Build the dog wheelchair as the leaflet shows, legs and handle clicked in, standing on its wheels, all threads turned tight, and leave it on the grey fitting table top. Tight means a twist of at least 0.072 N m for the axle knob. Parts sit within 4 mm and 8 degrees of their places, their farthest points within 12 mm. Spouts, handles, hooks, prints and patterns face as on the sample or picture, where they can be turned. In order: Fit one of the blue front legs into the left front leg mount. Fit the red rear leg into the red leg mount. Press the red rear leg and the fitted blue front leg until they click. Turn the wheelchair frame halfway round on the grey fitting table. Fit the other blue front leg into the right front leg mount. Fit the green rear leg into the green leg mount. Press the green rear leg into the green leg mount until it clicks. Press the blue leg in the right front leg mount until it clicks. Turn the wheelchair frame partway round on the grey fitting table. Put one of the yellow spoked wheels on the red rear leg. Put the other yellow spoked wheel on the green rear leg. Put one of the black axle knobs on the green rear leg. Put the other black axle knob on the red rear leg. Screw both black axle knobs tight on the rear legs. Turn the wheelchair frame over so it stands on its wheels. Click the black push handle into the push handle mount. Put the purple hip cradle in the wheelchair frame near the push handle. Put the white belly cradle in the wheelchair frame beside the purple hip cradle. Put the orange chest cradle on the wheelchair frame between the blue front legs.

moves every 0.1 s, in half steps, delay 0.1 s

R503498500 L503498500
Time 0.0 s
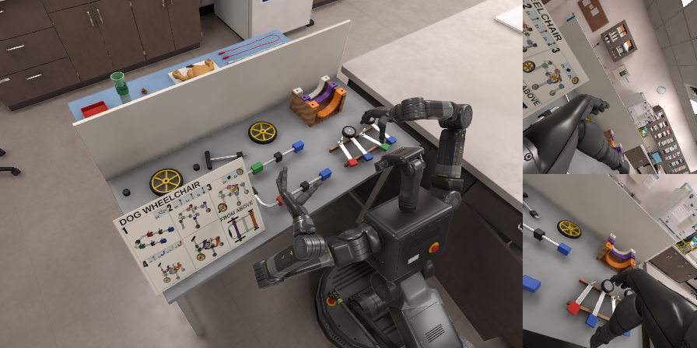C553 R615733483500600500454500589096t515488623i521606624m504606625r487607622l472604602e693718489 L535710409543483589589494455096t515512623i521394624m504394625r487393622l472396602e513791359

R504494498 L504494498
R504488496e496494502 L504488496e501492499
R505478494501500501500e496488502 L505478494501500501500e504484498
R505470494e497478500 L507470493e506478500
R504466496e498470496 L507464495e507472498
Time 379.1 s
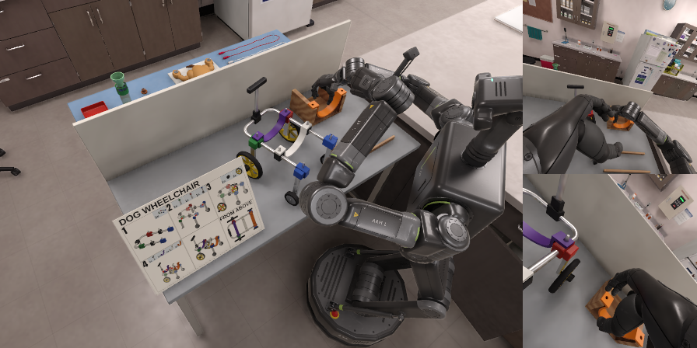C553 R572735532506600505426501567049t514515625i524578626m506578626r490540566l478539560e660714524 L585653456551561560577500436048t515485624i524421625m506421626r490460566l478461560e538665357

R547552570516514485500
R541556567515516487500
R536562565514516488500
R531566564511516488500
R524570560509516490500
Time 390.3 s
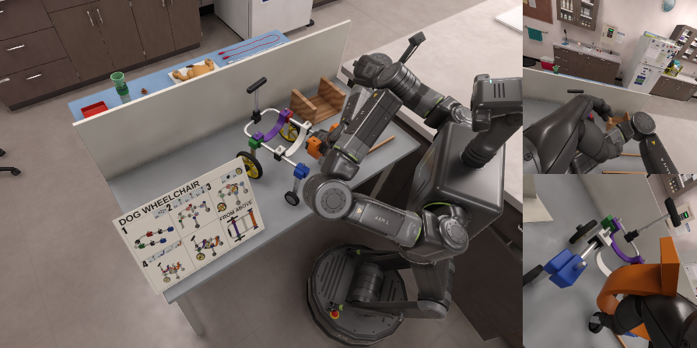C553 R559742460522596518425504566031t514523624i524567625m506571625r490543556l478542551e606678503 L584643455551561560577500436048t515485624i524421625m506421626r490460566l478461560e540659359

hold
hold
hold
R501500499
R503500500
hold
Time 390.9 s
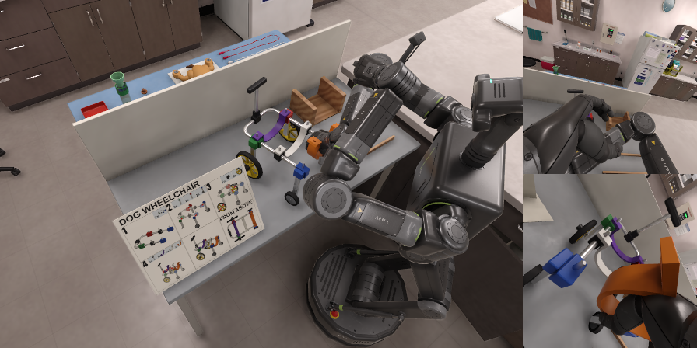C553 R560743460521596518425504566031t514523624i524567625m506571625r490543556l478542551e606678503 L584643455551561560577500436048t515485624i524421625m506421626r490460566l478461560e540659359

hold
hold
R501520501510498498500e488500489
R500542503517498496500e476496476 L503496497
R499546501513498498500e476498473
R500536500e488504486
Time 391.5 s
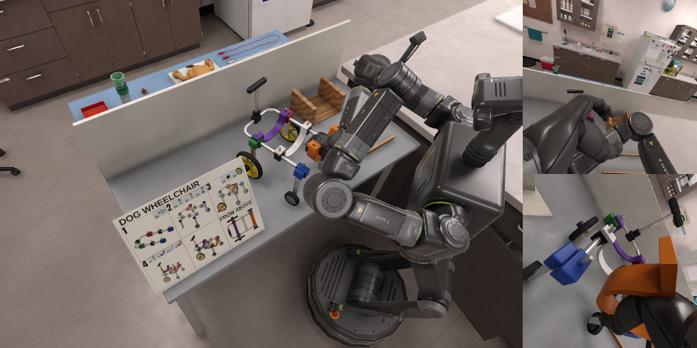C553 R560747461522594524424501565031t514523624i524567625m506571625r490543556l478542551e603678500 L585643456551561560577500436048t515485624i524421625m506421626r490460566l478461560e540659358

R503520500e497502497
Re500502500
hold
hold
hold
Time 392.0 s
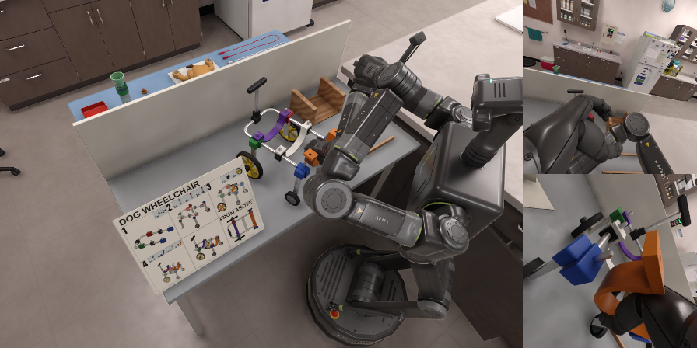C553 R559753461523594526424500565031t514523624i524567625m506571625r490543556l478542551e601678498 L584643455551561560577500436048t515485624i524421625m506421626r490460566l478461560e540659358

hold
R501500499500500497500
R501504499501500493500
R501506499504498487500
R501508501505498483500
R501510501506498481500
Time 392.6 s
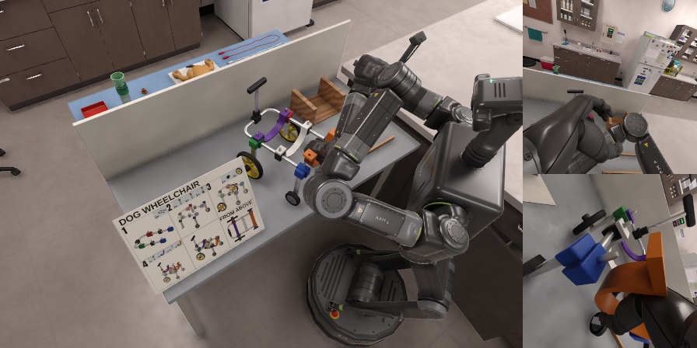C553 R560754461528592528424503565031t514523624i524567625m506571625r490543556l478542551e600679497 L584643455551561560577500436048t515485624i524421625m506421626r490460566l478461560e540659359

R503510500505498486500
R501510499504498490500
R501510499
R501510499
R501508499
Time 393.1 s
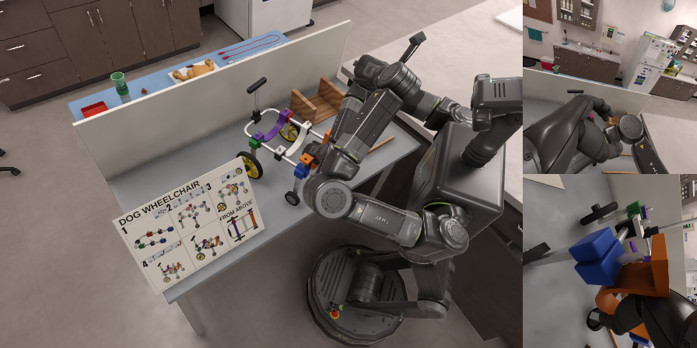C553 R560757462538587532424510564031t514523624i524567625m506571625r490543556l478542551e598681493 L584643455551561560577500436048t515485624i524421625m506421626r490460566l478461560e540659359

R503508500
R503510500
R503510500
R501508499
R501508499500500500500
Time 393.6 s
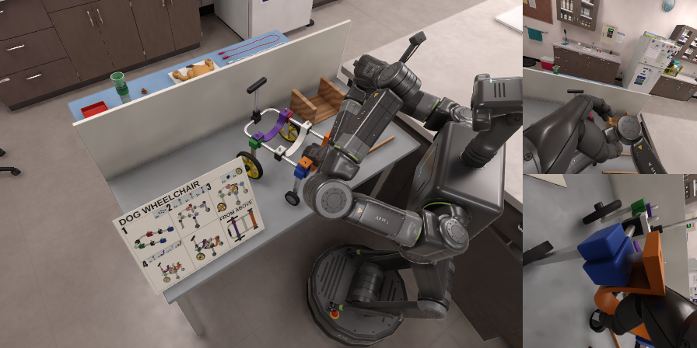C553 R560760462538587532424510564031t514523624i524567625m506571625r490543556l478542551e597683493 L584643455551561560577500436048t515485624i524421625m506421626r490460566l478461560e540659359

R503510500
R503510500
R503510500 L503498500
R501506499
R503502500
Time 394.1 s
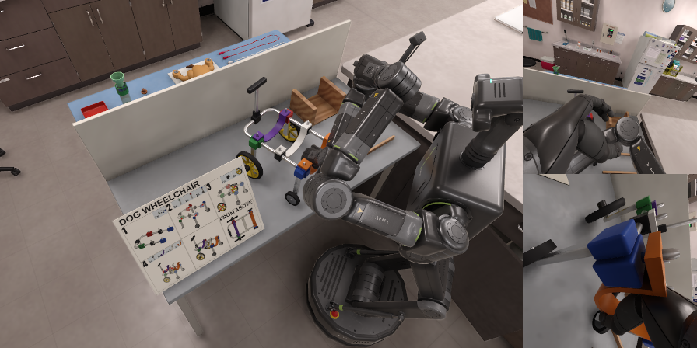C553 R560763462538587532424510564031t514523624i524567625m506571625r490543556l478542551e597685493 L584643455551561560577500436048t515485624i524421625m506421626r490460566l478461560e540659358

hold
hold
hold
R500498500t500517496i499493499m501491498
Rt500503500i500499500m500498500
Rt500499500i500501500m500501500
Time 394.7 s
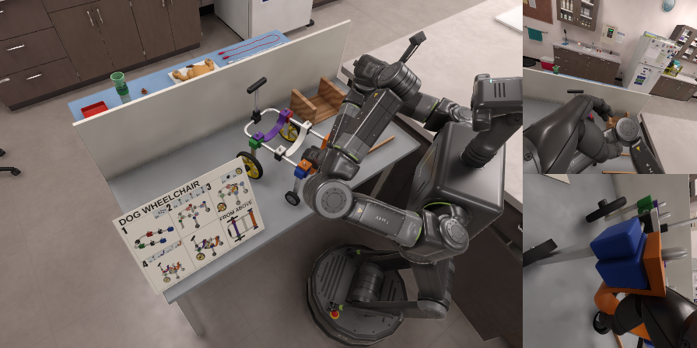C553 R560764462538587532424510564032t514522624i524568625m506571625r490543556l478542551e597685493 L584643455551561560577500436048t515485624i524421625m506421626r490460566l478461560e540659359

Rt500499500i500501500m499501500
Rt500499500i500502500m500502500
Rt500498500i500502500m500502500
Rt500493500i500508500m500507500r500499502l500499502
Rt500494500i500508500m500506500r500499504l500499503
Rt500497500m500503500r500497505l501497504
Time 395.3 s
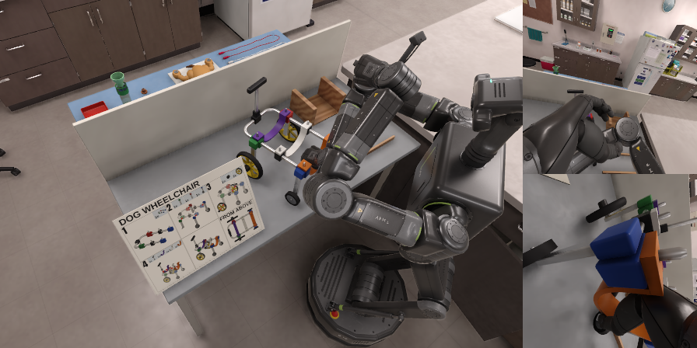C553 R560764462538587532424510564041t514518624i524572625m506575625r490543556l478541551e597685493 L584643455551561560577500436048t515485624i524421625m506421626r490460566l478461560e540659359

Rr500499506l501499505
R503492500
R503476500r500500504l500500503
R501456499e504470504
R501440499r500500502l500500502e507460507
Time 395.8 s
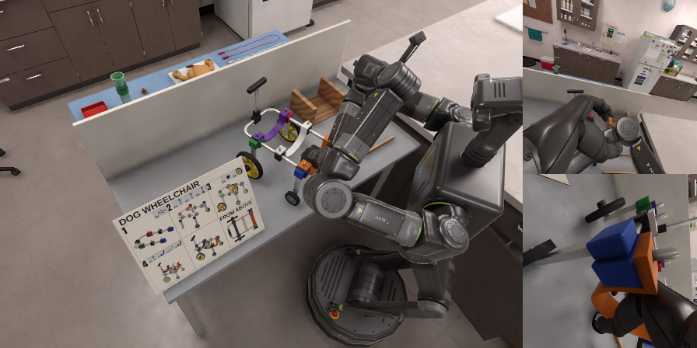C553 R560762462538587532424510564048t514515624i524578625m506578625r490541564l479540557e597684493 L584643455551561560577500436048t515485624i524421625m506421626r490460566l478461560e540659359

R504426501499496504500e516454515
R506414505498488514500r500500501e530444527
R506408511497482521500
R507406520495478523500
R509412532494476524500
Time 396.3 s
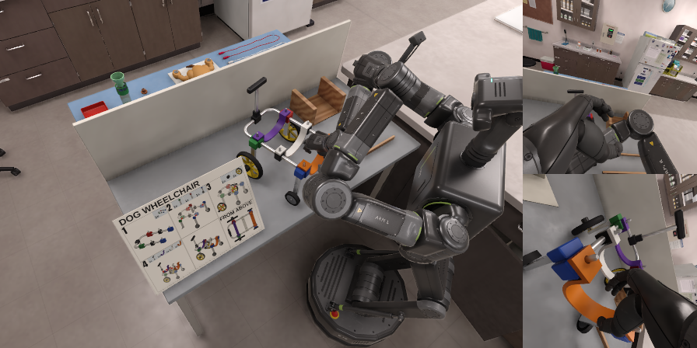C553 R560742463527591533418504557048t514515624i524578625m506578625r490540566l478539559e603671499 L584643455551561561577500436048t515485624i524421625m506421626r490460566l478461560e540659358

R509422546491476524500
R517438561487476523500
R526464578485478522500e641508582
R537488587487478523500e659534577
R547512588487476523500e673560563
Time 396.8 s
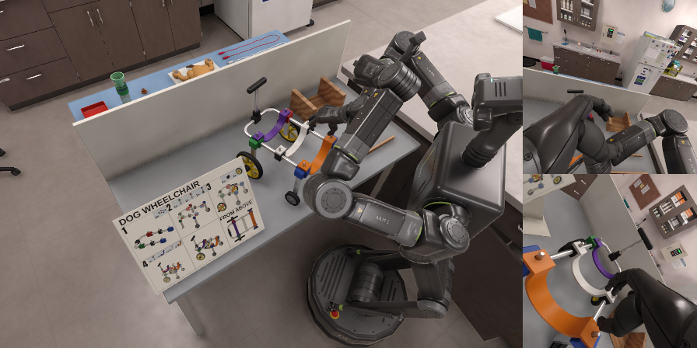C553 R562724477500596526408489539048t514515624i524578625m506578625r490540566l478540559e631665518 L584643455551561561577500436048t515485624i524421625m506421626r490460566l478461560e540659358

R552530585488476525500e683570542
R553544578491476524500
R553548570491476524500
R551554563491474524500
R548554557494476524500
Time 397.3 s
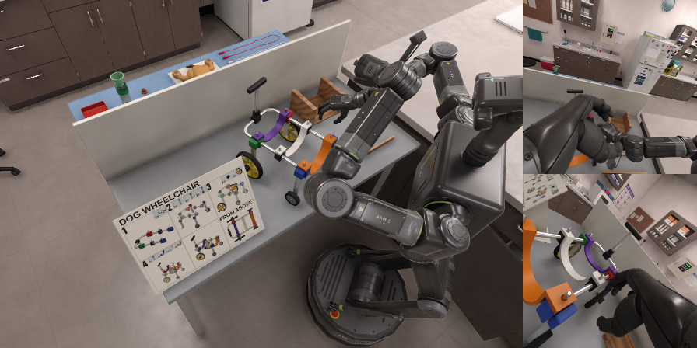C553 R574733499474596514406472519048t514515624i524578625m506578625r490540566l478540559e677683527 L585643456551561560577500436048t515485624i524421625m506421626r490460566l478461560e540659358

R545554549494476524500
R539548538494478522500
R528536526495484514500
R516520515498490509500
hold
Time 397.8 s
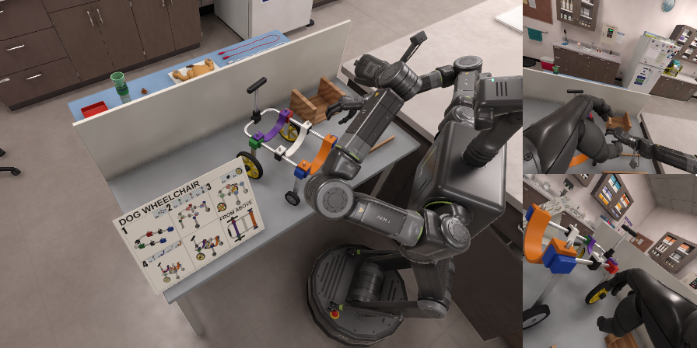C553 R584746511455589502411455503048t514515624i524578625m506578625r490540566l478540559e701689520 L585643456551561560577500436048t515485624i524421625m506421626r490460566l478461560e540659358

hold
hold
hold
hold
hold
hold
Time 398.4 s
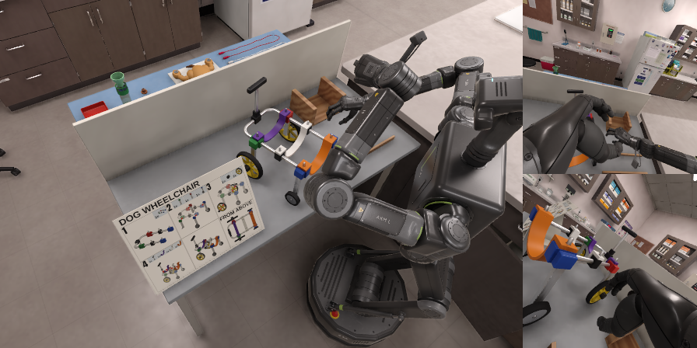C553 R585747512453588500412453501048t514515624i524578625m506578625r490540566l478540559e702690519 L585643456551561560577500436048t515485624i524421625m506421626r490460566l478461560e540659358

R497498497
hold
hold
hold
hold
hold
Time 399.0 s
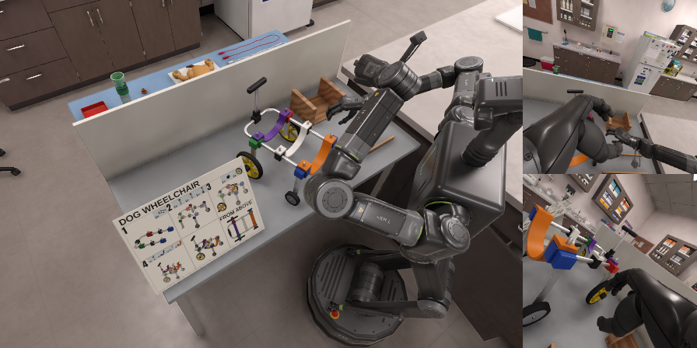C553 R585747512453588500412453501048t514515624i524578625m506578625r490540566l478540559e701690519 L585643456551561560577500436048t515485624i524421625m506421626r490460566l478461560e540659358

hold
hold
hold
hold
hold
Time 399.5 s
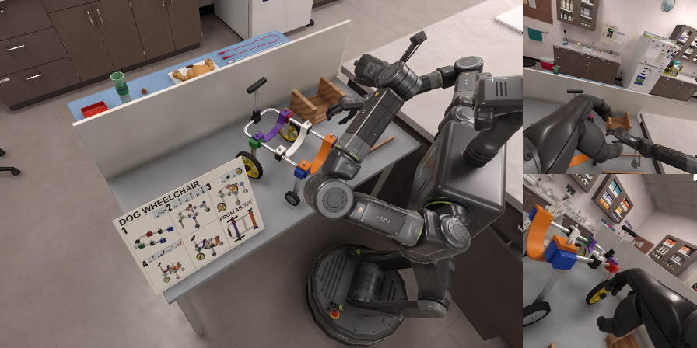C553 R585747512453588500412453501048t514515624i524578625m506578625r490540566l478540559e701690519 L585643456551561560577500436048t515485624i524421625m506421626r490460566l478461560e540659358

done
